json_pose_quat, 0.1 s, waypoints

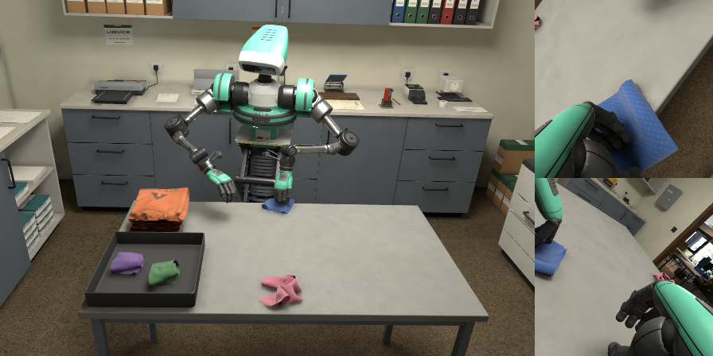R 564 -71 79, 15 24 -96, 48 83 29, 26, tips 15 26 125, 21 68 125, 4 68 125, -13 68 122, -28 70 110. L 409 138 24, -29 4 -96, -94 15 30, 32, tips 15 -23 124, 21 -70 126, 4 -71 125, -13 -71 122, -28 -73 109. Base. Camera 2235 295 1012, -89 -11 -44, -14 99 3
{"right": {"position": [0.564, -0.071, 0.079], "rotation": [0.041, 0.258, 0.955, 0.139], "gripper": 0.026, "thumb": [0.015, 0.026, 0.125], "index": [0.021, 0.068, 0.125], "middle": [0.004, 0.068, 0.125], "ring": [-0.013, 0.068, 0.122], "little": [-0.028, 0.070, 0.110]}, "left": {"position": [0.409, 0.138, 0.024], "rotation": [0.098, 0.642, -0.752, -0.113], "gripper": 0.032, "thumb": [0.015, -0.023, 0.124], "index": [0.021, -0.070, 0.126], "middle": [0.004, -0.071, 0.125], "ring": [-0.013, -0.071, 0.122], "little": [-0.028, -0.073, 0.109]}, "base": [0.000, 0.000, 0.000]}

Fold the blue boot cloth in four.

{"right": {"position": [0.564, -0.072, 0.079], "rotation": [0.041, 0.260, 0.955, 0.135], "gripper": 0.027, "thumb": [0.015, 0.025, 0.124], "ring": [-0.013, 0.069, 0.122], "little": [-0.028, 0.070, 0.109]}, "left": {"position": [0.403, 0.139, 0.021], "rotation": [0.060, 0.646, -0.758, -0.063], "gripper": 0.041, "thumb": [0.015, -0.020, 0.124], "index": [0.021, -0.077, 0.126], "middle": [0.004, -0.074, 0.125], "ring": [-0.013, -0.075, 0.122], "little": [-0.028, -0.076, 0.109]}}
